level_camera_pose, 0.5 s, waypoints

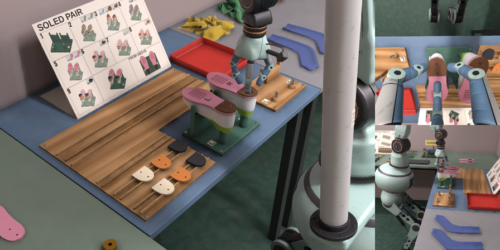R 173 693 1098, 0 100 0, -95 0 -33, 44, tips 0 -30 147, 26 15 146, -26 15 147. Base. Camera 849, 0 61 79, 100 -1 0
R543673525500600500405500467044t500500500i500500500m500500500 B500500500

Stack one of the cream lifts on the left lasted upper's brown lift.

R535668515500600500405500467043t500501500m501500500
